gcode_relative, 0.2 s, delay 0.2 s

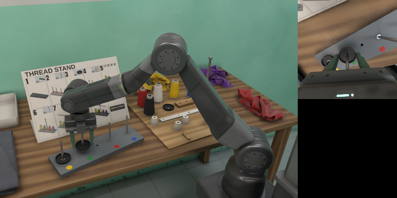R 424 491 62, 0 0 -100, -17 -99 0, 56. Base. Camera -488 649 777, 78 -37 -50, -41 -91 3

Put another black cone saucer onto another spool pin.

G91 G1 X-0.4 Y-0.5 Z-3.7 A0.0 B0.0 C0.0 S53.7
